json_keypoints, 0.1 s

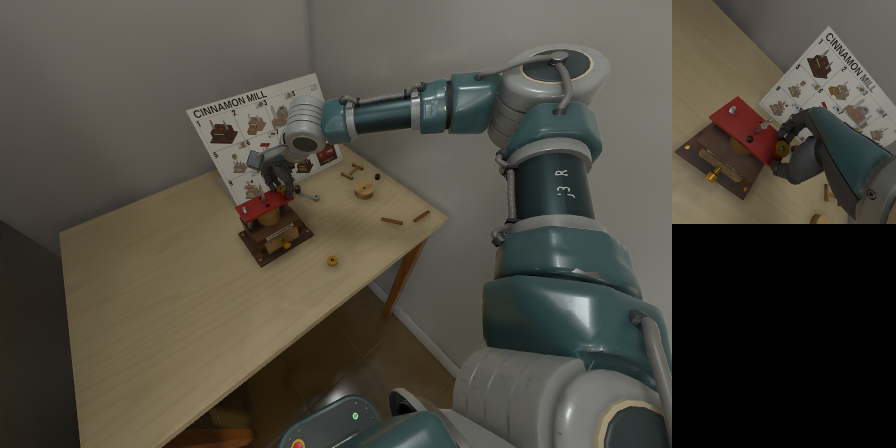R 593 -90 144, 0 -1 -100, 91 40 -1, 36, tips 14 22 124, 24 72 126, 6 74 125, -10 41 61, -22 40 55. Base. Camera 124 -34 555, 59 -25 -77, -40 -92 0
{"arm": {"points": [593.3, -89.6, 263.9, 566.9, -101.7, 144.1, 618.6, -78.9, 143.7], "thumb": [13.5, 21.6, 124.3], "index": [24.5, 72.2, 125.8], "middle": [6.1, 73.8, 125.0], "ring": [-9.9, 41.1, 60.6], "little": [-21.6, 40.1, 54.9]}, "base": [0.0, 0.0, 0.000]}

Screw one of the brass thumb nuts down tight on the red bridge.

{"arm": {"points": [594.3, -91.8, 264.3, 573.0, -109.4, 144.3, 615.1, -73.6, 144.3], "thumb": [14.9, 22.1, 124.2], "index": [23.6, 72.3, 125.4], "middle": [6.1, 71.8, 124.9], "ring": [-9.9, 40.7, 64.0], "little": [-20.9, 39.6, 57.8]}, "base": [0.0, -0.1, 0.000]}
